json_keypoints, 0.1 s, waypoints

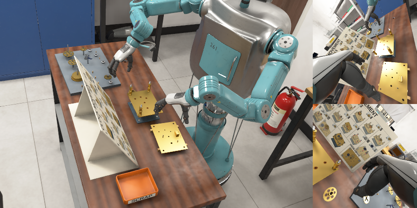R 507 -255 978, 1 -1 -100, 99 -13 1, 63, tips 15 8 124, 24 86 125, 7 86 125. L 558 122 1032, 0 0 -100, -42 91 0, 96, tips 15 12 123, 21 -106 124, 4 -106 125. Base. Camera 1267 646 1892, -55 -48 -68, -73 67 12
{"right": {"points": [506.0, -253.5, 1098.4, 466.4, -249.8, 977.9, 548.6, -260.5, 979.1], "thumb": [15.3, 7.9, 124.4], "index": [23.8, 85.9, 125.5], "middle": [6.5, 85.8, 124.9]}, "left": {"points": [557.9, 122.1, 1152.3, 534.4, 174.9, 1032.3, 582.6, 69.4, 1032.4], "thumb": [15.2, 12.0, 123.1], "index": [21.2, -105.7, 124.2], "middle": [4.1, -106.2, 125.3]}, "base": [0.0, 0.0, 0.000]}

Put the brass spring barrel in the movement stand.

{"right": {"points": [535.9, -302.2, 1092.4, 496.8, -296.1, 971.9, 577.8, -311.6, 973.1], "thumb": [15.4, 7.6, 124.4], "index": [23.7, 85.9, 125.4], "middle": [6.5, 86.0, 124.9]}, "left": {"points": [558.4, 122.2, 1151.7, 534.4, 174.6, 1031.6, 583.6, 69.6, 1031.9]}, "base": [-0.2, -0.2, 0.000]}
